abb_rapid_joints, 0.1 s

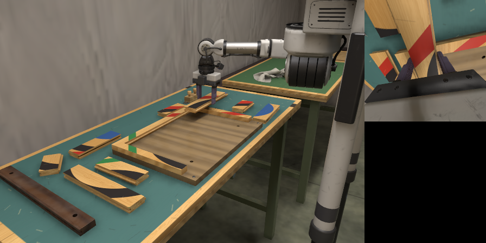R joints 78 87 -89 104 -93 91 -65, 688 -219 74, 0 0 -100, -100 -1 0, 59. Torso joints 687. Base. Camera 46 816 488, 55 -74 -39, -81 -59 -3
MoveAbsJ [78.2,87.3,-89.5,104.2,-92.6,91.1,-64.7], vmax, fine, tool0;
g_MoveTo 58.9;
Set_torso [687.3];
Set_base [0.0,0.0,0.0];

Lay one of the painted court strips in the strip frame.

MoveAbsJ [73.3,87.3,-89.8,109.3,-92.4,90.9,-54.8], vmax, fine, tool0;
g_MoveTo 48.9;
